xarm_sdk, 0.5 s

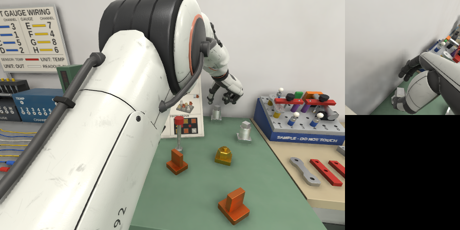R 912 -231 929, 46 21 -86, 42 -91 0, 61, tips 21 25 177, 33 108 178, 9 108 178, -14 57 94, -30 56 85. Base. Camera 127 -115 1180, 91 13 -40, 14 -99 -1
arm.set_servo_cartesian([912.0, -231.4, 928.7, -179.8, -30.2, 24.6])
arm.set_gripper_position(381)
arm.move_thumb(21.4, 25.4, 176.8)
arm.move_index(33.5, 107.9, 178.4)
arm.move_middle(9.0, 107.6, 177.8)
arm.move_ring(-14.0, 57.3, 93.7)
arm.move_little(-30.0, 55.5, 84.6)
base.move(0.0, 0.0, 0.0)

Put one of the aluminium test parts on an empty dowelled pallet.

arm.set_servo_cartesian([909.4, -231.2, 881.5, -179.8, -29.7, 24.6])
arm.set_gripper_position(306)
arm.move_thumb(21.5, 35.8, 175.5)
arm.move_index(33.5, 100.9, 177.5)
arm.move_middle(9.0, 102.8, 176.9)
arm.move_ring(-13.9, 57.7, 91.4)
arm.move_little(-30.2, 56.0, 82.4)
base.move(0.2, 0.0, 0.0)
